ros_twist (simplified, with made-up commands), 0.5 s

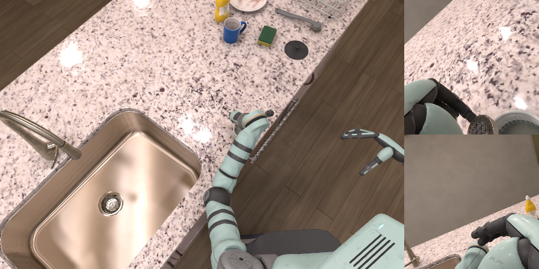R 305 -79 454, -20 90 -38, 97 25 8, 81, tips 13 -10 103, 18 89 104, 3 90 105. L 576 144 94, 2 -17 -99, -74 -67 10, 19, tips 12 -17 104, 12 -60 105, 5 -38 53. Camera 61 325 1190, 40 -3 -92, -6 -100 0

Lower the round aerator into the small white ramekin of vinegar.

right_twist: {linear: {x: 0.000, y: -0.001, z: 0.000}, angular: {x: 0.00, y: 0.00, z: 0.00}}
right_gripper: {position: 0.081}
right_thumb: {thumb_x: 0.000, thumb_y: 0.000, thumb_z: 0.000}
right_index: {index_x: 0.000, index_y: 0.000, index_z: 0.000}
right_middle: {middle_x: 0.000, middle_y: 0.000, middle_z: 0.000}
left_twist: {linear: {x: -0.004, y: -0.053, z: -0.019}, angular: {x: 0.32, y: 0.03, z: -0.02}}
left_gripper: {position: 0.003}
left_thumb: {thumb_x: 0.000, thumb_y: 0.000, thumb_z: 0.000}
left_index: {index_x: 0.000, index_y: 0.000, index_z: 0.000}
left_middle: {middle_x: 0.000, middle_y: 0.000, middle_z: 0.000}
